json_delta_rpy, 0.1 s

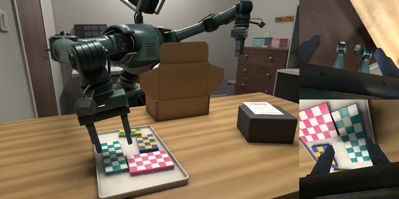R 374 -654 46, 12 14 -98, -73 -66 -18, 64. L 523 144 202, 0 0 -100, 0 -100 0, 110. Base. Camera 681 -991 288, -50 82 -29, 86 51 -2

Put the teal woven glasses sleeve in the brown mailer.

{"right": {"position": {"x": -0.7, "y": -0.5, "z": -0.7}, "rotation": {"roll": -2.3, "pitch": 1.5, "yaw": 1.6}}}
